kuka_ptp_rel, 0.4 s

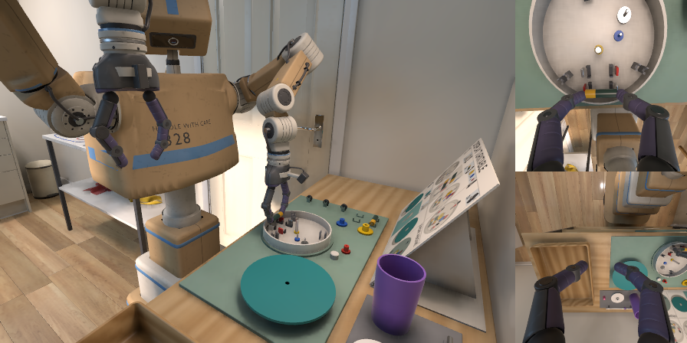R joints -16 146 52 118 -73 54 72, 297 -281 295, 0 0 -100, 0 100 0, 40, tips 0 -29 146, 0 28 146. L joints 121 -2 -124 108 -48 18 -70, 331 73 56, 0 -1 -100, 4 -100 1, 44, tips 0 31 146, 0 -31 146. Torso joints 454. Base. Camera 705 -500 410, -58 75 -32, 79 61 1

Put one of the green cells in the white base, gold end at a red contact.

R: GRIP(40.1)
L: PTP_REL {A1 -0.18, A2 -0.50, A3 -0.24, A4 -0.60, A5 -0.25, A6 0.39, A7 -0.18}
L: GRIP(29.5)
